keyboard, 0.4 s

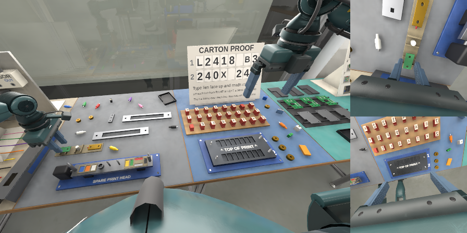R 264 227 330, 0 100 0, 99 0 14, 110. L -447 459 299, 0 100 -1, 14 -1 -99, 31. Base. Head -8 45. Camera 1301, 0 71 71, 100 0 0

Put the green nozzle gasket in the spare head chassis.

L> d3 f14 w1
